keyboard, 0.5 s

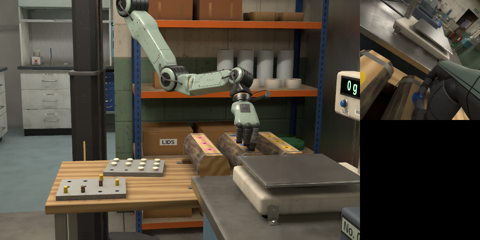R 237 390 1538, 0 100 0, 1 0 -100, 1, tips 22 40 129, 25 67 131, 8 54 78, -14 50 69. Base. Camera 1302, 0 18 98, 100 -1 0

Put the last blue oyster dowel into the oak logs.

> z4 thumb -1 -5 1 index -1 5 1
